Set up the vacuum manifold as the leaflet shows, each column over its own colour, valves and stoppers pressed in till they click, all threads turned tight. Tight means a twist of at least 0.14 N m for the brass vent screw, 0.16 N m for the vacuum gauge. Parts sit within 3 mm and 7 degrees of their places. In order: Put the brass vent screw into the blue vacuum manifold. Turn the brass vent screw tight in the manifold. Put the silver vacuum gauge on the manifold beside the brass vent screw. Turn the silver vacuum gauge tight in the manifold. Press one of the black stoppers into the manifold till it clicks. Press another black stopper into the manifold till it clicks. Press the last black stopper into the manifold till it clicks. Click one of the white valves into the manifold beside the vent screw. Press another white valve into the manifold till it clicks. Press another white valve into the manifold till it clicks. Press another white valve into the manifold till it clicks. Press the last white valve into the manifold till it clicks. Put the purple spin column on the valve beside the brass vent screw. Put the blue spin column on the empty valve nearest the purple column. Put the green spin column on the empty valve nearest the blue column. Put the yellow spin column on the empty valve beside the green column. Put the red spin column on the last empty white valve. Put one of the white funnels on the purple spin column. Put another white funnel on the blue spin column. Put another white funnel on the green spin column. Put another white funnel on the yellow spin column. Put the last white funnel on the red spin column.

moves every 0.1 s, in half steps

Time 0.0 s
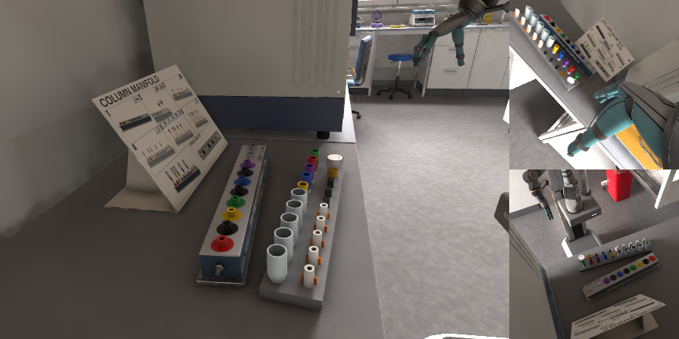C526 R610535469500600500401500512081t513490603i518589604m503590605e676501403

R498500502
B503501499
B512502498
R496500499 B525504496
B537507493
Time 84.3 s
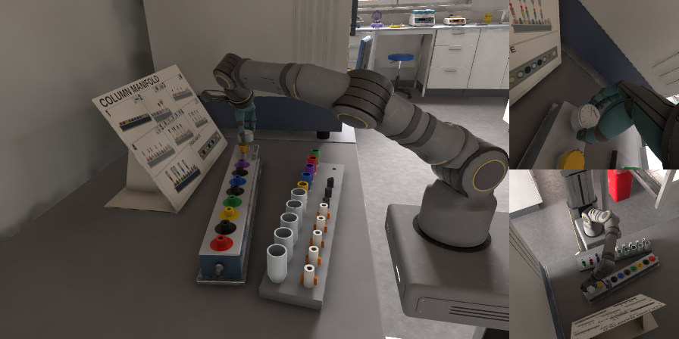C526 R490580478500600500543501590037t510509604i520559605m506558606e544540406

R500500500500560498500t507518498i500493499m499493497
R500500500500526498500
hold
hold
hold
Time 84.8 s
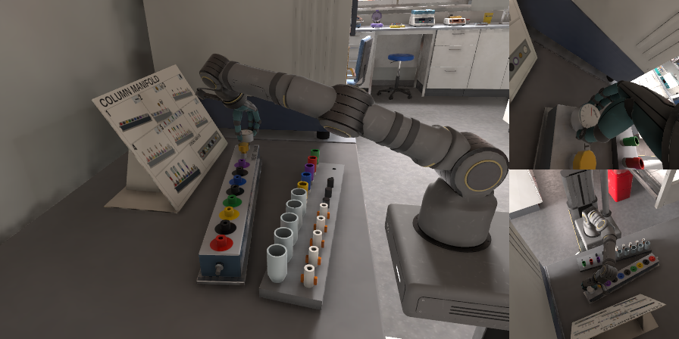C526 R490580477500600500564500576037t511509605i520559606m505558605e541547415

R500500502t507518498
hold
hold
hold
Rt504512499i499495499m500495499
R497500504t501503500i500499500m500499500
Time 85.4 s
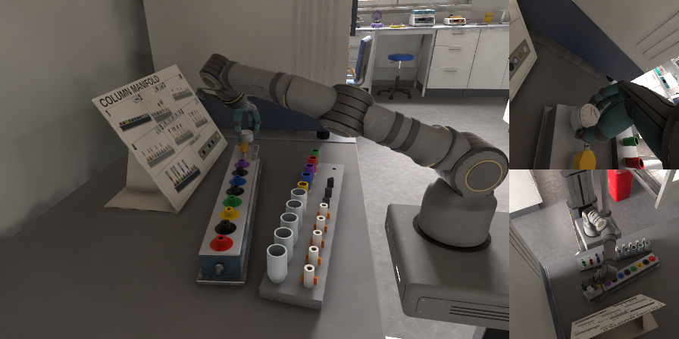C526 R490580477500600500564500576037t512509605i520559606m505558605e541547414

Rt500499500i500501500m500501500
R497500504500494500500t500499500i500502500m500501500
R497498504500464500500t501499500i500502500m500502500
R497498504500430500500t501498500i500503500m500503500
R498498502500400500500t501495500i500509500m500510500
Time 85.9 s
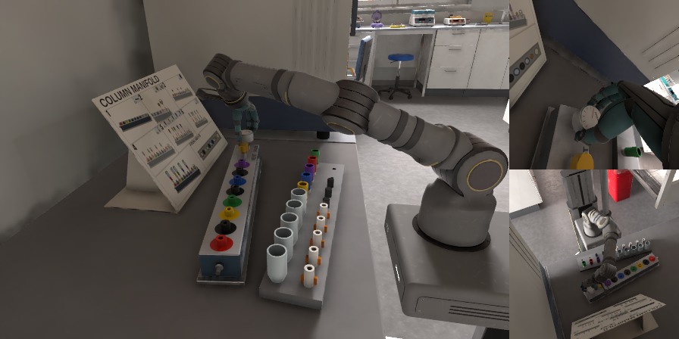C526 R490580478500600500555500583042t511506605i520561606m504560606e543542408

R498500502500384500500t501494500i500511500m500511500
R496502499500376500500t501498500i500508500m501509500
R496502499500372500500t501502500
R494502499500372500500t500505500
R494502499502372500500
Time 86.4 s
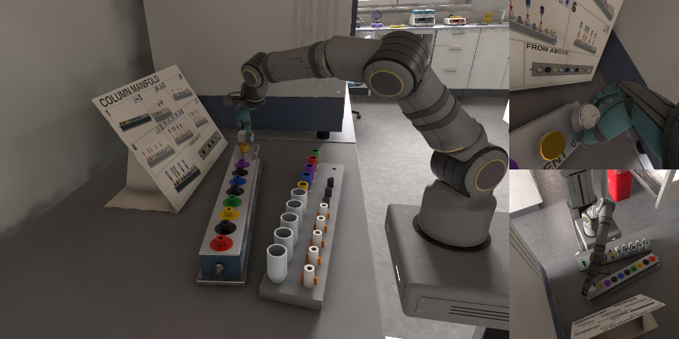C526 R489580478501600499462502592055t513504605i520571606m505572606e559522403

R494498499502372500500
R496494497502372502500
R496492499500372502500
R496494497499370504500
R496496497497370504500
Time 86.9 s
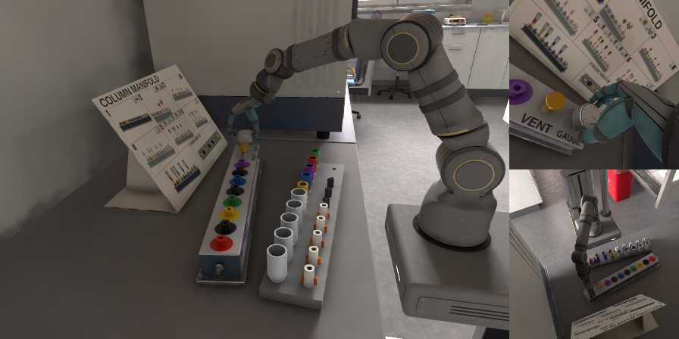C526 R488580477502600501402502522053t513506605i520572606m505572606e570517422

R498498498497370504500e466558586
R500498498498372502500
R500500498498376502500
R504500499496398499500
R506502501496436499500t500502500
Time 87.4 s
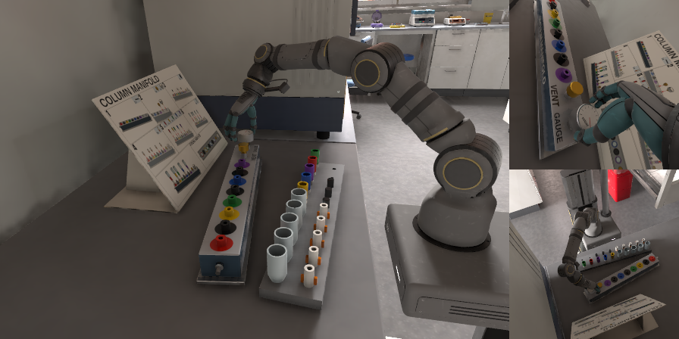C526 R487580476500600501420501441054t513505605i520572606m505572606e561533439

hold
hold
hold
hold
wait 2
R500500498
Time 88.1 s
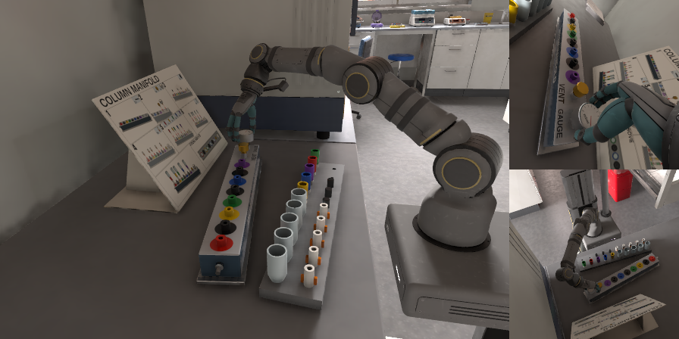C526 R488580476500600500433500426052t513507605i520572606m505572606e559539443

hold
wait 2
Rt500499500i500499500m500497500
Ri500497500m500495500
Rm500495500
Ri500497500m500494500
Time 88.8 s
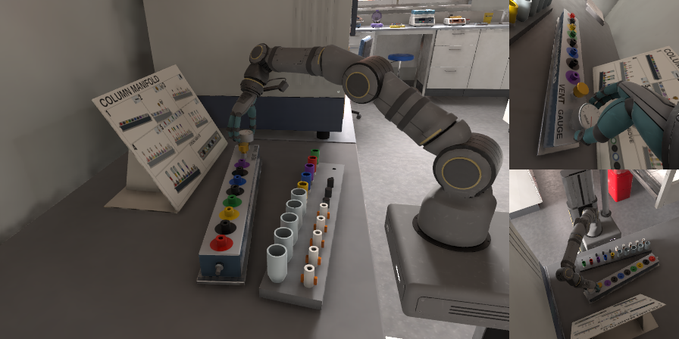C526 R488580476500600500433500426050t513506605i520569606m505567606e559538442

Ri500496500m500494500
Ri500495500m500494500
Ri500494500m500494500
R500500500500506500500i500494500m500494500
R498500502500540500500i500493500m500494500
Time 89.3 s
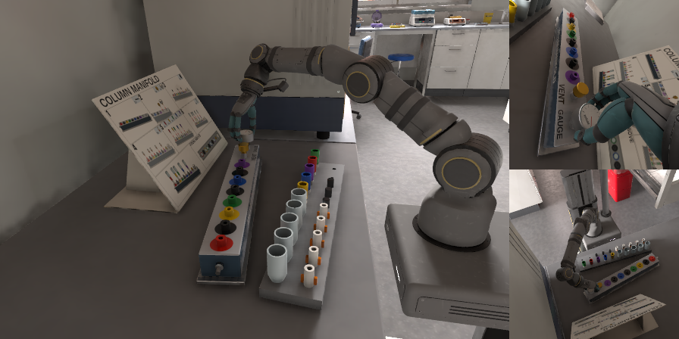C526 R488580476500600500431500428042t513506605i520561606m505559606e559538442

R497500504500580500500i500493500m500499500
R499498504500612500500i500493499m500500499
R501498506502624500500t500503500i499497499m500497499
R503498506502628500500t501509499i499495498m500494498
R503500508502628500500t501515499i499494498m500491497
